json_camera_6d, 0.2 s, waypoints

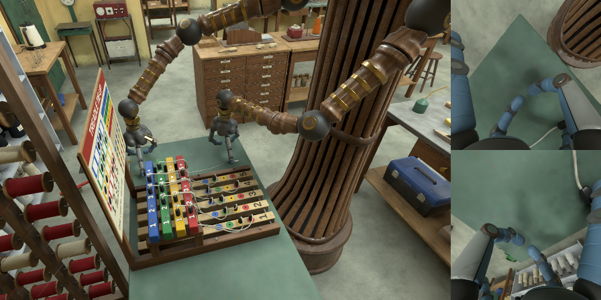R -412 18 1297, -3 67 74, -96 17 -20, 14, tips 0 -17 163, 147 0 156, 0 17 163, -146 0 157. L -9 -34 1357, -3 67 74, 97 -17 20, 15, tips 0 17 163, 146 0 158, 0 -17 163, -146 0 157. Base. Camera 853, -1 -77 -63
{"right": {"position": [-0.412, 0.018, 1.297], "rotation": [0.266, 0.720, -0.641, -0.963, 0.175, -0.203], "gripper": 0.014, "thumb": [0.000, -0.017, 0.163], "index": [0.147, 0.000, 0.156], "middle": [0.000, 0.017, 0.163], "ring": [-0.146, 0.000, 0.157]}, "left": {"position": [-0.009, -0.034, 1.357], "rotation": [-0.260, -0.718, 0.645, 0.965, -0.174, 0.195], "gripper": 0.015, "thumb": [0.000, 0.017, 0.163], "index": [0.146, 0.000, 0.158], "middle": [0.000, -0.017, 0.163], "ring": [-0.146, 0.000, 0.157]}, "base": [0.000, 0.000, 0.000]}

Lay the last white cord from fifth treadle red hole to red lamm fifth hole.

{"right": {"position": [-0.414, 0.003, 1.300], "rotation": [0.262, 0.721, -0.642, -0.965, 0.174, -0.198], "gripper": 0.014, "thumb": [0.000, -0.017, 0.163], "index": [0.146, 0.000, 0.158], "middle": [0.000, 0.017, 0.163], "ring": [-0.146, 0.000, 0.157]}, "left": {"position": [-0.012, -0.045, 1.356], "rotation": [-0.256, -0.723, 0.642, 0.966, -0.169, 0.194], "gripper": 0.014, "thumb": [0.000, 0.017, 0.163], "index": [0.146, 0.000, 0.157], "middle": [0.000, -0.017, 0.163], "ring": [-0.146, 0.000, 0.158]}, "base": [0.000, 0.000, 0.000]}
